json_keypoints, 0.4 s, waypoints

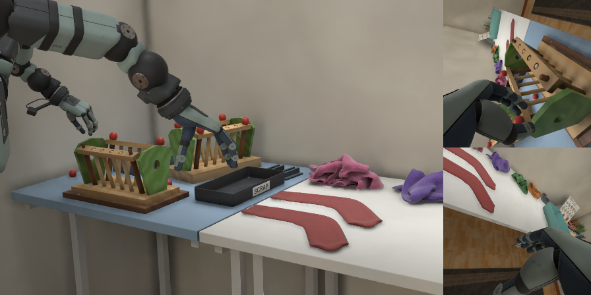R 503 -357 252, -1 0 -100, 100 0 -1, 81, tips 13 -10 103, 18 89 104, 3 90 105, -11 90 102. L 323 440 191, 34 29 -89, -73 68 -6, 19, tips 12 -21 104, 20 -53 105, 5 -53 105, -8 -35 49. Base. Camera 260 -1486 531, 23 95 -21, 97 -25 -4
{"right": {"points": [503.9, -357.1, 372.2, 452.6, -357.4, 252.6, 553.2, -357.3, 251.8], "thumb": [12.5, -10.4, 103.3], "index": [17.7, 89.0, 104.3], "middle": [3.3, 89.6, 105.3], "ring": [-10.5, 89.9, 102.2]}, "left": {"points": [281.8, 404.5, 298.6, 308.1, 453.0, 190.3, 336.9, 426.5, 192.5], "thumb": [12.2, -21.0, 104.3], "index": [20.3, -52.5, 105.4], "middle": [5.1, -53.2, 104.6], "ring": [-8.3, -35.2, 48.5]}, "base": [0.0, 0.0, 0.000]}

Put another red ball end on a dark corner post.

{"right": {"points": [503.6, -356.9, 372.3, 452.3, -357.2, 252.8, 552.9, -357.2, 251.9]}, "left": {"points": [279.8, 435.4, 308.3, 283.5, 477.4, 190.7, 348.4, 456.5, 205.9], "thumb": [12.1, -6.4, 104.2], "index": [20.1, -70.5, 105.0], "middle": [5.1, -71.2, 105.1], "ring": [-8.3, -33.8, 54.6]}}
